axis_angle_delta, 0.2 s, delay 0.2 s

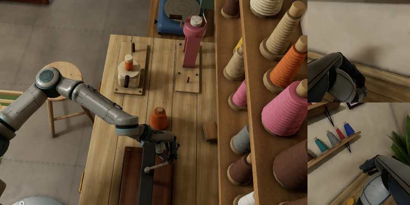R 482 -88 439, 60 70 -38, 76 -65 0, 93, tips 15 -10 122, 21 103 119, 4 105 123, -13 105 119, -28 101 98. L 666 392 260, 49 -41 -77, -63 -78 1, 14, tips 16 -31 121, 22 -60 122, 4 -61 123, -12 -56 119, -28 -57 108. Camera 698 -40 1377, -13 49 -86, 95 32 4

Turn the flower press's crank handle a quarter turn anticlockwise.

right position: 0.0 0.0 0.0
left position: -1.9 1.8 0.1; rotation: 0.02 -0.01 1.00 17.2; gripper: 0.0; thumb: 0.2 -2.1 -0.8; index: -0.1 1.1 -0.3; middle: 0.1 0.7 -0.3; ring: 0.0 0.0 0.0; little: 0.0 0.0 0.0
